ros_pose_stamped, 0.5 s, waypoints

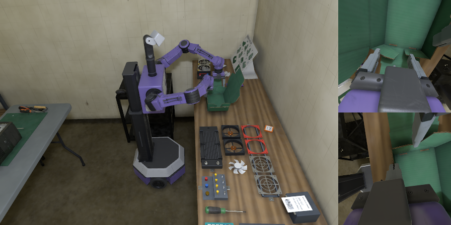R 456 88 871, 1 55 -83, 100 -1 0, 2. L 562 150 886, 3 -10 -99, -100 2 -3, 79. Base. Camera 300 -1548 1964, -8 78 -62, 100 4 -8
right_pose: {position: {x: 0.4563, y: 0.0882, z: 0.8706}, orientation: {x: -0.681, y: -0.673, z: -0.205, w: 0.202}}
right_gripper: {position: 0.0024}
left_pose: {position: {x: 0.5618, y: 0.1498, z: 0.8858}, orientation: {x: 0.699, y: -0.713, z: 0.046, w: 0.027}}
left_gripper: {position: 0.0786}
base: {forward: 0.0000, left: 0.0000, turn_left: 0.000}

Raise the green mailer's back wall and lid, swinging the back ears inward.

right_pose: {position: {x: 0.4587, y: 0.0892, z: 0.8644}, orientation: {x: -0.684, y: -0.672, z: -0.203, w: 0.198}}
right_gripper: {position: 0.0000}
left_pose: {position: {x: 0.5359, y: 0.1509, z: 0.8740}, orientation: {x: 0.698, y: -0.711, z: 0.060, w: 0.064}}
left_gripper: {position: 0.0705}
base: {forward: 0.0001, left: 0.0000, turn_left: -0.001}
